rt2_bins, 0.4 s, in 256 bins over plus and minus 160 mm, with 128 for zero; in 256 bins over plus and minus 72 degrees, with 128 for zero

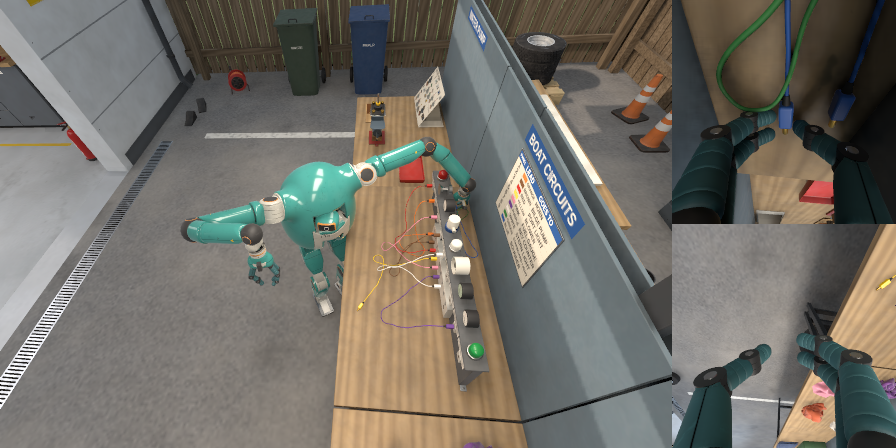R 341 -369 1155, 21 -9 -97, 33 94 -2, 28, tips 0 -23 145, 12 22 147, -12 22 147. L 214 741 819, -24 14 -96, -46 -89 -2, 18, tips 0 18 145, 12 -17 146, -12 -17 146. Base. Camera 994 -337 2197, -57 24 -78, 46 88 -7

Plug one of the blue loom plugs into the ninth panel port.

0 128 128 128 128 128 128 199 128 128 128 128 128 128 128 128 128 136 124 127 125 123 128 216 128 128 128 128 128 128 128 128 128 128 128 128
